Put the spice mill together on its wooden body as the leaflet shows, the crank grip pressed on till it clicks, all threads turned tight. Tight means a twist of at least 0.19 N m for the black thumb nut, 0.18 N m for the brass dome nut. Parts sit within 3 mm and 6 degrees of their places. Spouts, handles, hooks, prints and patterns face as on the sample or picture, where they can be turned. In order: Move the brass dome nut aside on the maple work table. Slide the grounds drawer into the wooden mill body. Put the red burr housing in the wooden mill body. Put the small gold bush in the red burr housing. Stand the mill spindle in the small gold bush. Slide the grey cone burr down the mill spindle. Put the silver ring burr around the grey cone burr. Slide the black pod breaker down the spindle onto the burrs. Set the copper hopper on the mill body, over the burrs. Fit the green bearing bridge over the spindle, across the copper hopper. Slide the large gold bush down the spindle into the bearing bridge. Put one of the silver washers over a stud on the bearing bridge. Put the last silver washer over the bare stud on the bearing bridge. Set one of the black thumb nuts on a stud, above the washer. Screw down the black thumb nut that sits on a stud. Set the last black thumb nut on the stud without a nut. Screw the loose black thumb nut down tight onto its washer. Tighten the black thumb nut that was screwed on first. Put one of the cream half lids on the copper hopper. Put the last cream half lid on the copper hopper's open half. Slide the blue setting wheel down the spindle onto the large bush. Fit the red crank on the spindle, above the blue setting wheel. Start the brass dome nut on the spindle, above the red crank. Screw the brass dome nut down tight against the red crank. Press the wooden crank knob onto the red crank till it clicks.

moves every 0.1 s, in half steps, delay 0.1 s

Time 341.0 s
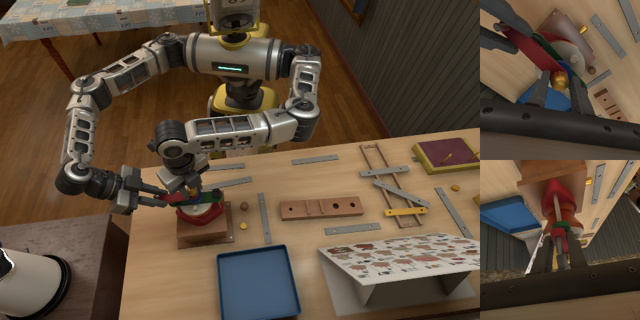C554 R440653329570571509487500599022e387616394 L459649332500600500561500579032e526607355

L500500500500388500500
L500500500498388499500
L500500500500388500500
L500500500500386500500
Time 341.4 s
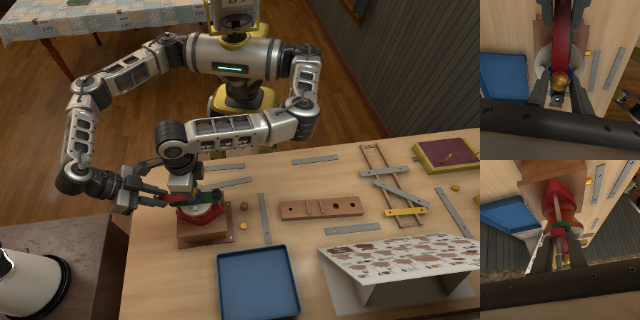C554 R440653329570571509487500599022e387616394 L459649332500600500474500596032e526607355

L500500500500386500500
L500500500500388500500
L500500500500388500500
L500500500500388500500
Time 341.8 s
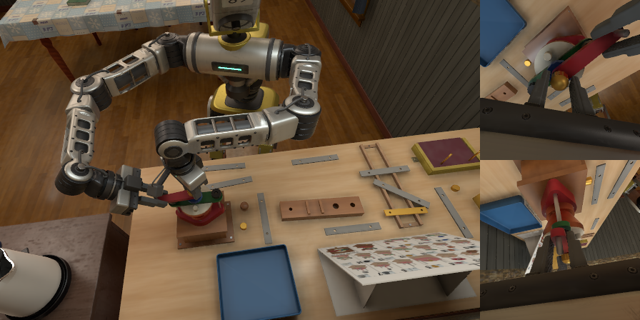C554 R440653329570571509487500599022e387616394 L459649332500600500416500555032e526606355

L500500500500388500500
L500500500500388500500
L500500500500388500500
L500500500500386500500
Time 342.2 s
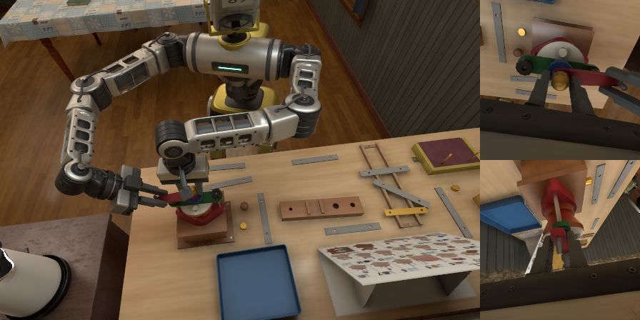C554 R440653329570571509487500599022e387616394 L459649332500600500406500466032e526604355

L500500500500386500500
L500500500500388500500
L500500500502388501500
L500500500502388501500e499486504
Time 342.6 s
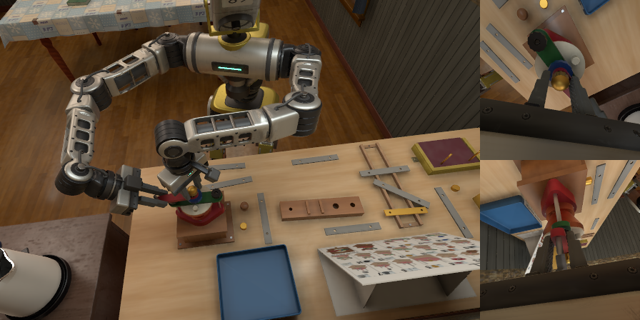C554 R440653329570571509487500599022e387616394 L459649332500600500452500413032e526603356

L500500500500412500500
L500498500500456500500
hold
hold
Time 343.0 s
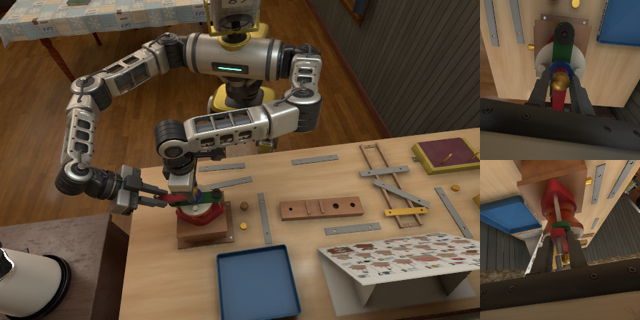C554 R440653329570571509487500599022e387616394 L459649332500600500500500400032e526601356

L500500500500500500469
hold
hold
hold
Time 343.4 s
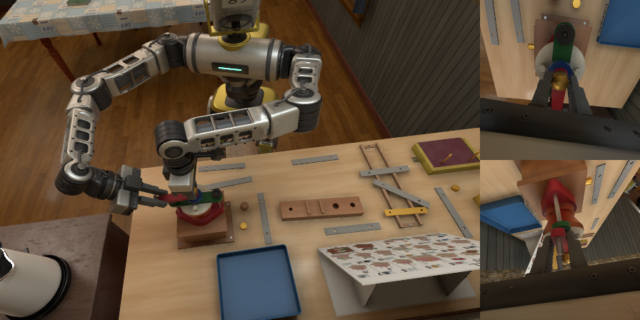C554 R440653329570571509487500599022e387616394 L459649332500600500500500400026e526601356

L500500500500526500500
L500500500500568500500
L500500500500600500500
L500500500500610500500
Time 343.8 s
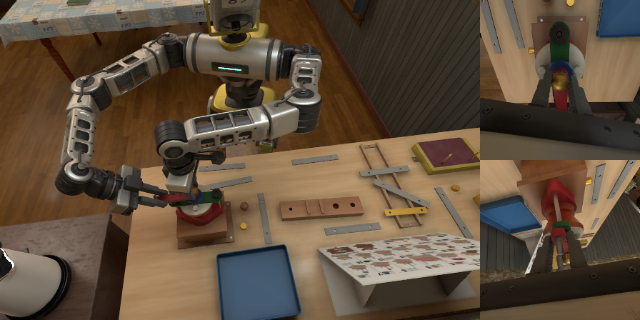C554 R440653329570571509487500599022e387616394 L459649332500600500459500409026e526602356

L500500500500612500500
L500500500500612500500
L500500500500614500500
L500500500500614500500
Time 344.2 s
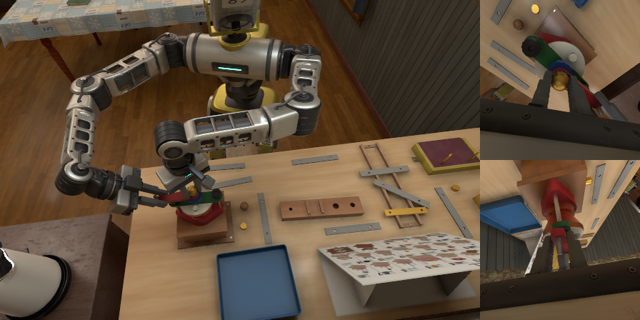C554 R440653329570571509487500599022e387616394 L459649332500600500409500458026e526604356

L500500500500612500500
L500500500499612502500
L500500500499612502500
L500500500500612500500
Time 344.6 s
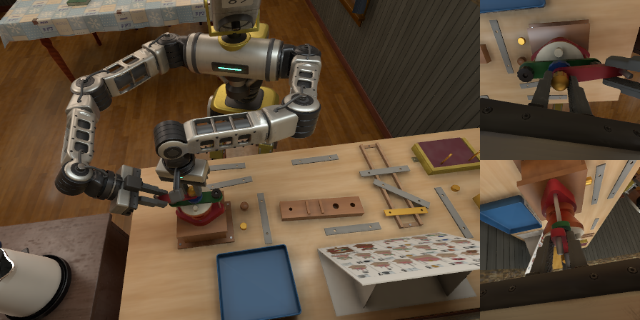C554 R440653329570571509487500599022e387616394 L459649332500600500408500538026e526605355

L500500500500612500500
L500500500500612500500
L500500500500614500500
L499500502500614500500
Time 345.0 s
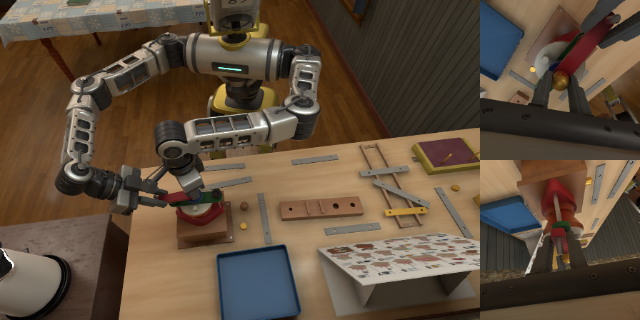C554 R440653329570571509487500599022e387616394 L459649332500600500465500594026e526606355

L500500500500612500500
L500500500502612501500
L500500500502612501500
L500500500500612500500
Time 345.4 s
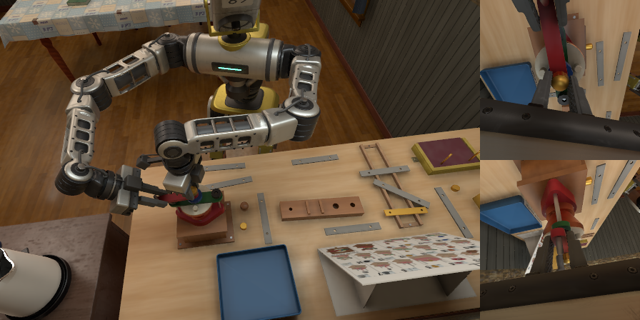C554 R440653329570571509487500599022e387616394 L459649332500600500545500589026e526607355

L502500501500612500500
L502500501500614500500
L500500500500614500500
L500498500500612500500
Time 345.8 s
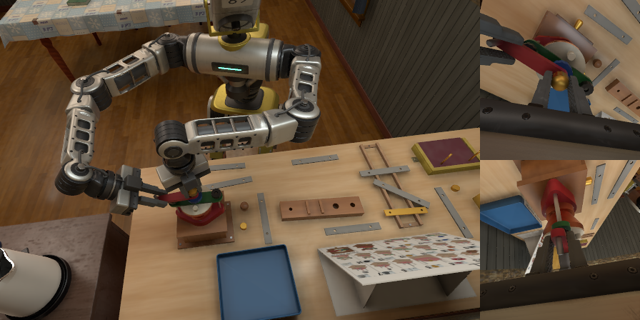C554 R440653329570571509487500599022e387616394 L459649332500600500596500527026e526608355

L500498500500612500500
L500498500500612500500
L500498500500612500500
L500498500500612500500
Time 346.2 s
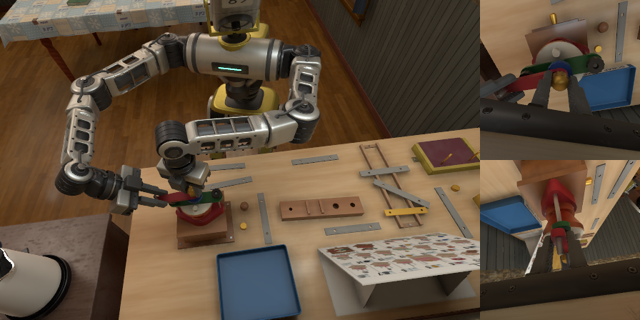C554 R440653329570571509487500599022e387616394 L459649332500600500580500440026e526609355

L500498500500588500500
L499498502500546500500
hold
hold
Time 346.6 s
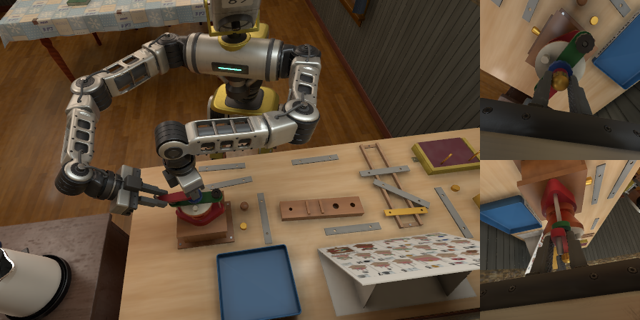C554 R440653329570571509487500599022e387616394 L459649332500600500550500413026e526609355

L500498500
L500498500500500500510
L500498500500500500505
hold
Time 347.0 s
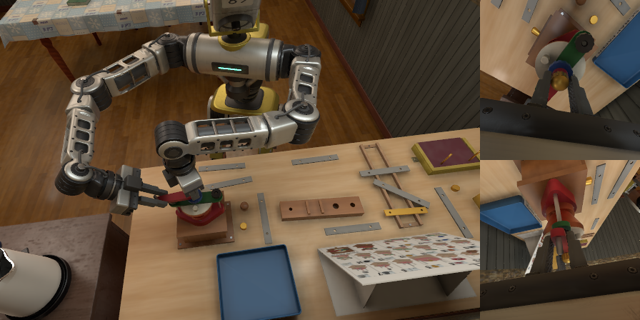C554 R440653329570571509487500599022e387616394 L459649332500600500550500413031e526609355

hold
L500502500500474500500
L500502500500432500500
L502500501500400500500
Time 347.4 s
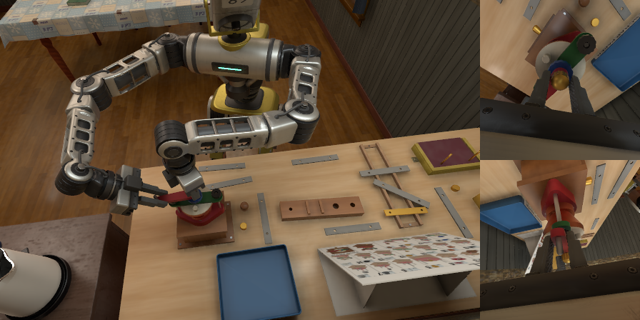C554 R440653329570571509487500599022e387616394 L459649332500600500568500426031e526609355

L500498500500388500500
L500500500500388500500
L500500500500388500500
L500500500500388500500
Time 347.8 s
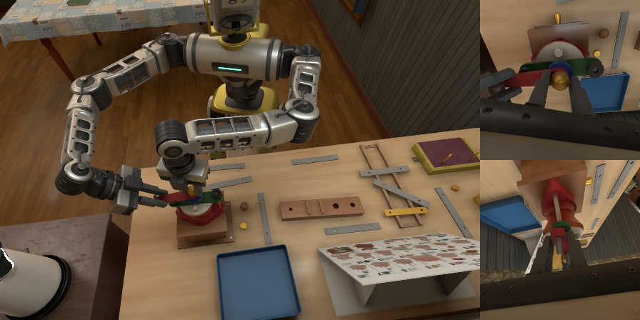C554 R440653329570571509487500599022e387616394 L459649332500600500600500499031e526608355

L500500500500386500500
L500500500500386500500
L500500500500388500500
L500500500502388501500
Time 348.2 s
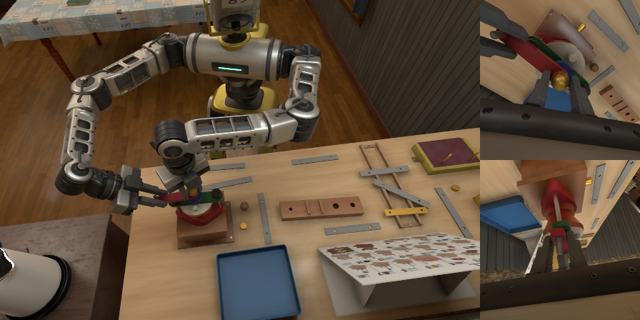C554 R440653329570571509487500599022e387616394 L459649332500600499569500573031e526608355

L500500500502388501500
L500500500500388500500
L500500500500388500500
L500500500500388500500
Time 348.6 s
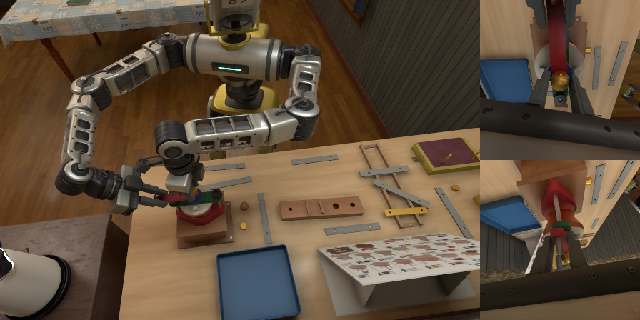C554 R440653329570571509487500599022e387616394 L459649332500600500483500599031e526607355

L501500498500386500500
L500500500500386500500
L500500500500388500500
L500500500501388498500
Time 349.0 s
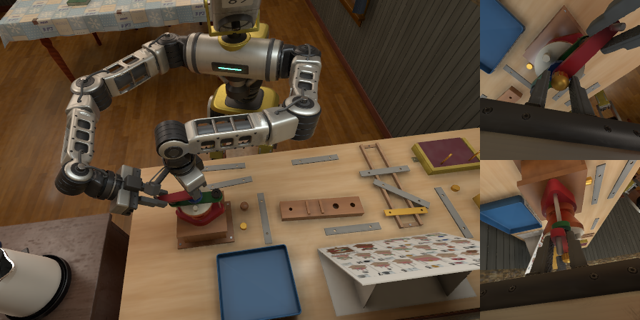C554 R440653329570571509487500599022e387616394 L459649332500600500422500563031e526606355

L500500500501388498500
L500500500500388500500
L500500500500388500500
L500500500500386500500
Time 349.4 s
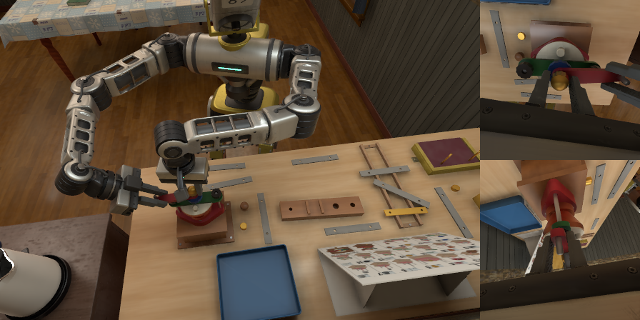C554 R440653329570571509487500599022e387616394 L459649332500600500401500486031e526605355

L500500500500386500500
L500500500500388500500
L502500501500388500500
L500500500500388500500
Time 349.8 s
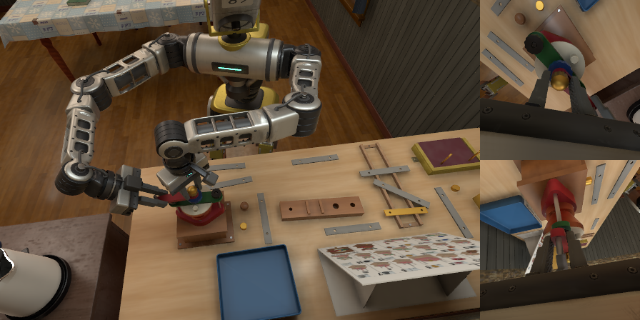C554 R440653329570571509487500599022e387616394 L459649332500600500443500418031e526604356

L500500500500388500500
L500500500500412500500
L500500500500456500500
hold
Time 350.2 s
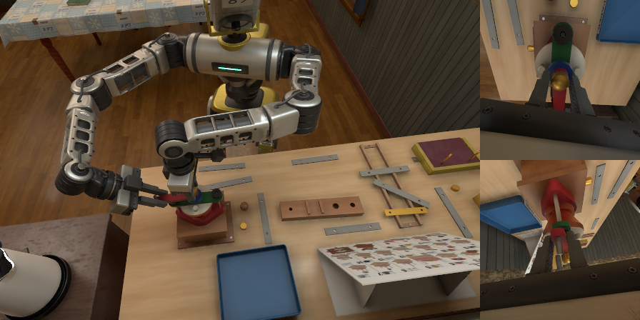C554 R440653329570571509487500599022e387616394 L459649332500600500500500400031e526602356

hold
L499500502500500500469
hold
hold
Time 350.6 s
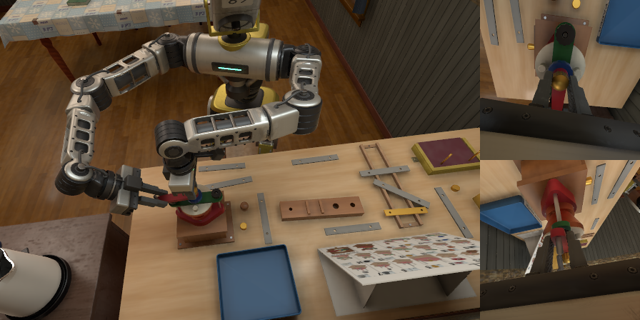C554 R440653329570571509487500599022e387616394 L459649332500600499500499400025e526602356

hold
L500500500502524501500
L500500500502568501500
L500500500500600500500
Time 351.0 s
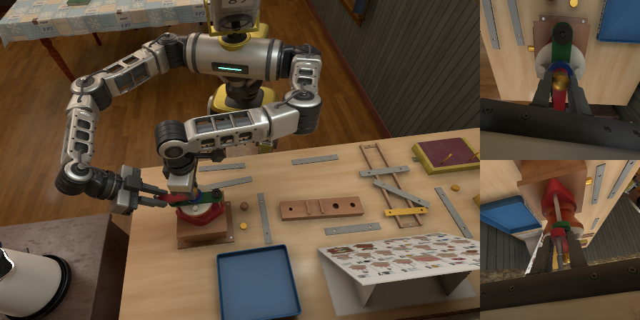C554 R440653329570571509487500599022e387616394 L459649332500600500478500402025e526603356

L500500500500612500500
L500500500500612500500
L500500500500612500500
L500500500500612500500
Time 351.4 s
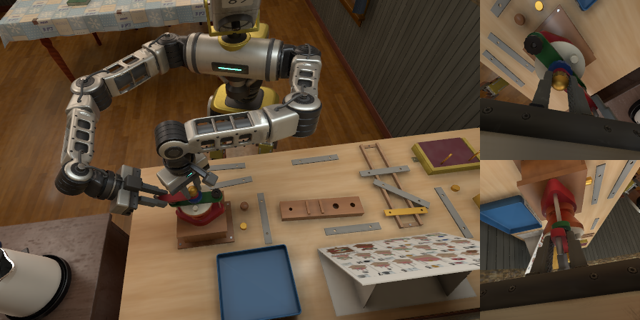C554 R440653329570571509487500599022e387616394 L459649332500600500414500449025e526605355

L500498500500614500500
L500498500500614500500
L500498500500612500500
L500498500500612500500
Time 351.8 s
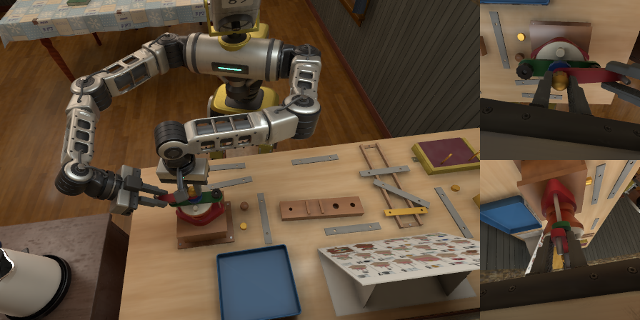C554 R440653329570571509487500599022e387616394 L459649332500600500404500528025e526606355

L500498500500612500500
L500498500500612500500
L502498501499612502500
L502498501499614502500
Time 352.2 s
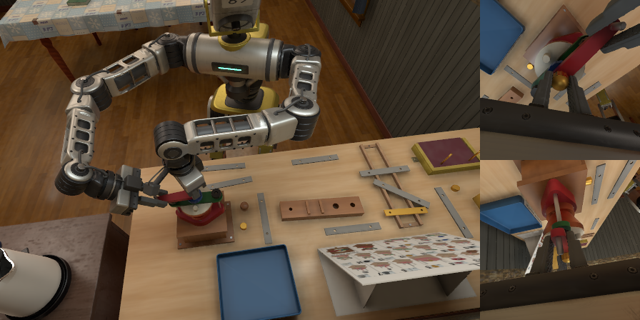C554 R440653329570571509487500599022e387616394 L459649332500600500465500594025e526607355

L500498500500614500500
L500498500500612500500
L500498500500612500500
L500498500500612500500
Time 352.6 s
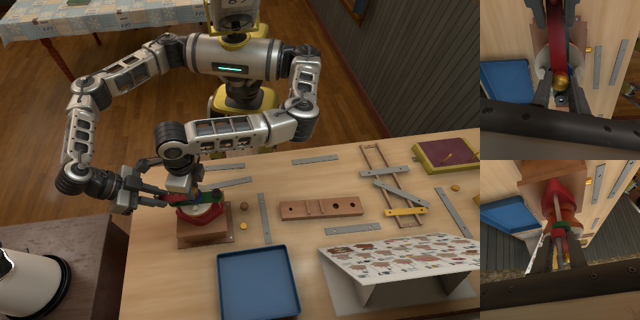C554 R440653329570571509487500599022e387616394 L459649332500600500545500589025e526608355

L500498500500612500500
L500498500499612502500
L500498500499614502500
L500498500500614500500
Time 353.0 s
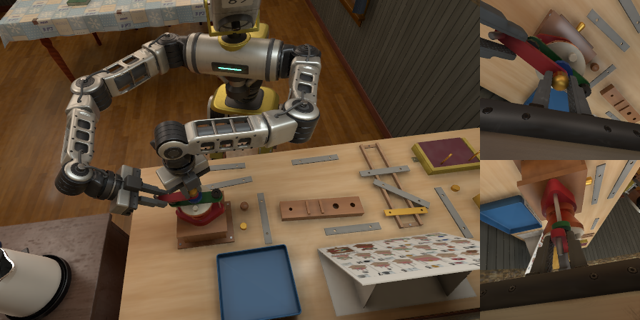C554 R440653329570571509487500599022e387616394 L459649332500600500593500538025e526609355

L500498500500612500500
L500498500500612500500
L500498500500612500500
L500498500500612500500
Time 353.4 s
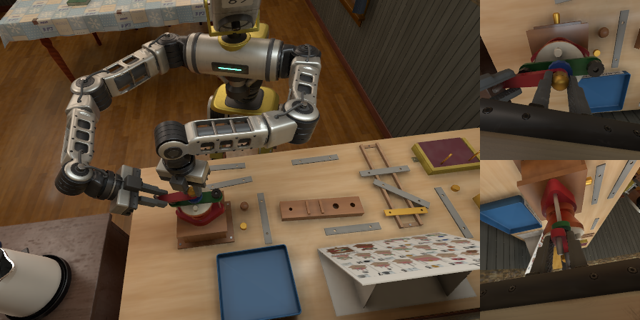C554 R440653329570571509487500599022e387616394 L459649332500600500591500458025e525609355

L499498502500612500500
L499498502500588500500
L500498500500546500500
hold
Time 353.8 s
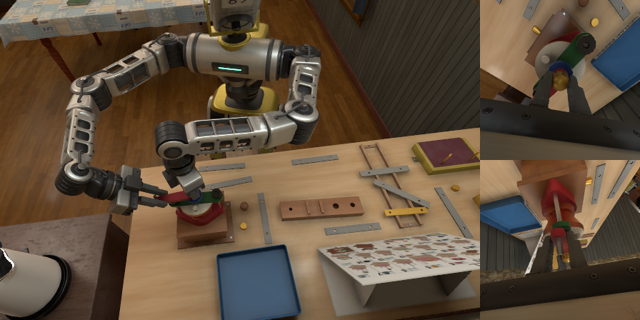C554 R440653329570571509487500599022e387616394 L459649332500600500550500414025e525609355

hold
hold
L499496502500500500510
L499496502500500500507
hold
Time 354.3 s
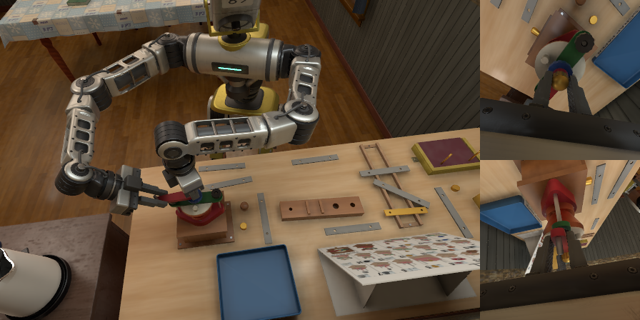C554 R440653329570571509487500599022e387616394 L459649332500600500550500413035e525609355

L502502501
L502502499500474500500
L501502498500432500500
L500500500500400500500
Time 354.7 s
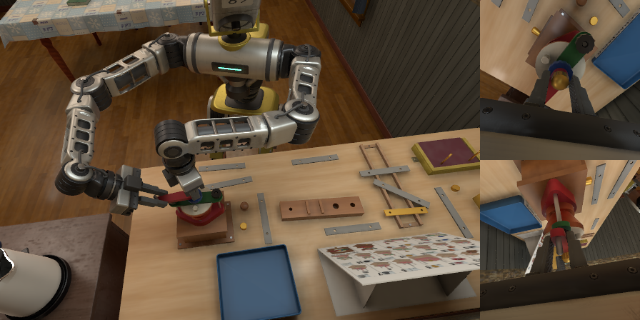C554 R440653329570571509487500599022e387616394 L459649332500600500561500421032e526609355

L499500502500388500500
L500500500500388500500
L500500500500388500500
L500500500500388500500
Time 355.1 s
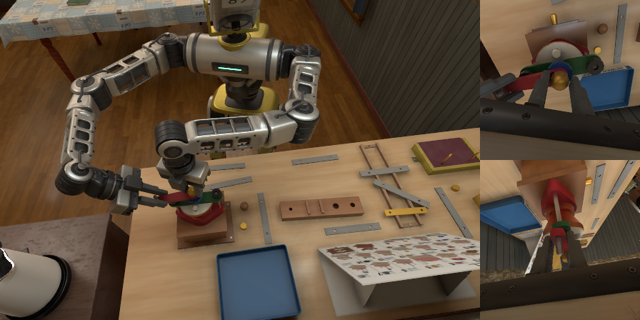C554 R440653329570571509487500599022e387616394 L459649332500600500600500499032e526609355

L500500500500388500500
L500500500500386500500
L500500500500386500500
L500500500500388500500
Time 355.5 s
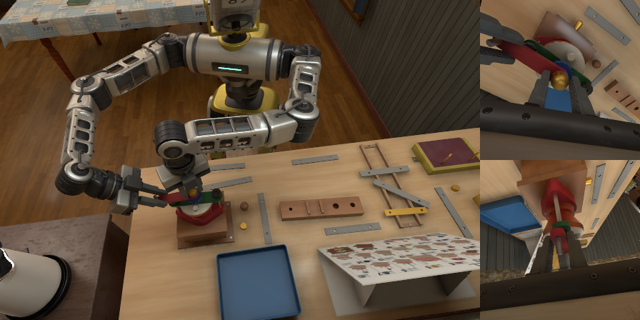C554 R440653329570571509487500599022e387616394 L459649332500600500575500566032e526608355

L500500500500388500500
L500500500500388500500
L500500500500388500500
L500500500500388500500
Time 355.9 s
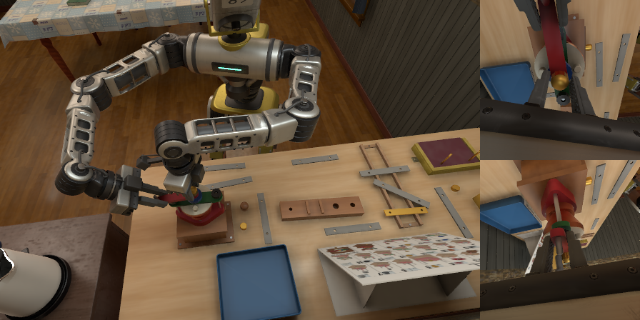C554 R440653329570571509487500599022e387616394 L459649332500600500504500600032e526607355

L500500500500386500500
L500500500500386500500
L500498500500388500500
L500498500500388500500
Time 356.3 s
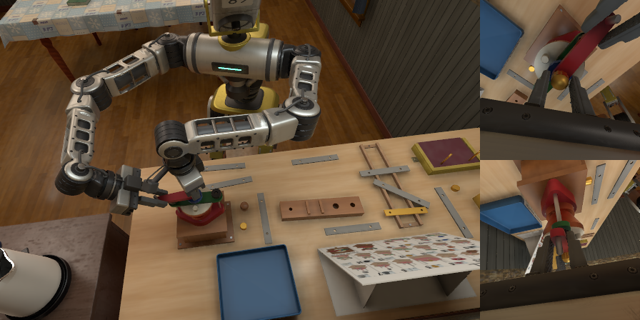C554 R440653329570571509487500599022e387616394 L459649332500600500429500570032e526606355

L500500500500388500500
L500500500500388500500e499486502
L500500500501388498500
L500500500500386500500
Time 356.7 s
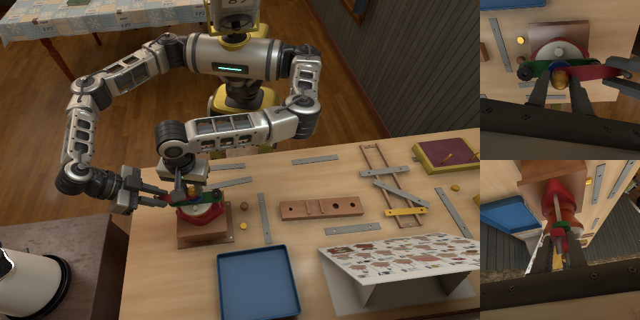C554 R440653329570571509487500599022e387616394 L459649332500600500400500496032e526604356

L500500500500386500500
L500500500500388500500
L500500500500388500500
L500500500500388500500
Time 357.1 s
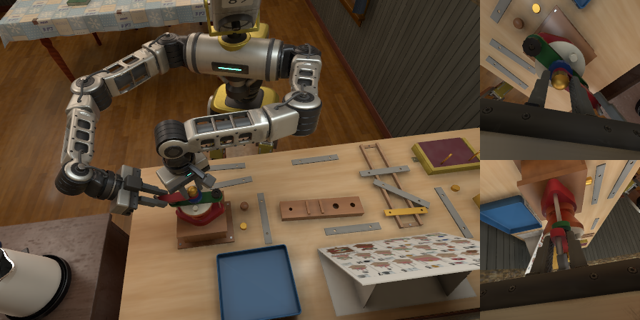C554 R440653329570571509487500599022e387616394 L459649332500600500443500418032e526603356

L500500500500388500500
L500500500500412500500
L500500500500456500500
hold
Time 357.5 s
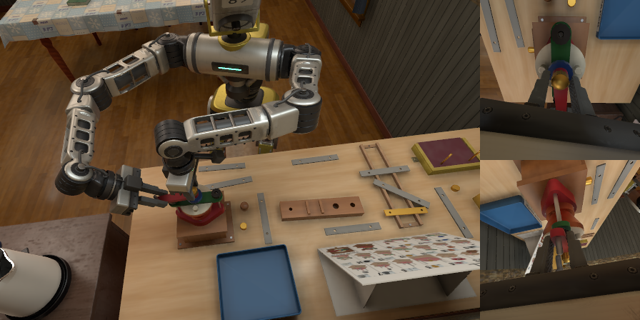C554 R440653329570571509487500599022e387616394 L459649332500600500500500400032e526602356

hold
L500500500500500500469
hold
hold
